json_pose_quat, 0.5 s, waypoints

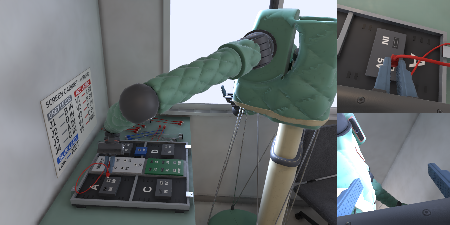R 244 -188 1178, 20 47 86, 98 -15 -14, 110. L 564 612 962, -29 59 -75, 90 44 0, 11. Base. Camera -108 1272 1664, 44 -80 -41, -87 -48 1
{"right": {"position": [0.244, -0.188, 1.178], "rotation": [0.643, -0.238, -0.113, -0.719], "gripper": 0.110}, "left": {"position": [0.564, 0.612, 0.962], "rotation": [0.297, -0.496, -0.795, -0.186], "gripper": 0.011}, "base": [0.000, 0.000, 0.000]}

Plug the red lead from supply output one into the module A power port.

{"right": {"position": [0.245, -0.187, 1.178]}, "left": {"position": [0.564, 0.612, 0.950], "rotation": [0.260, -0.507, -0.805, -0.164], "gripper": 0.000}}
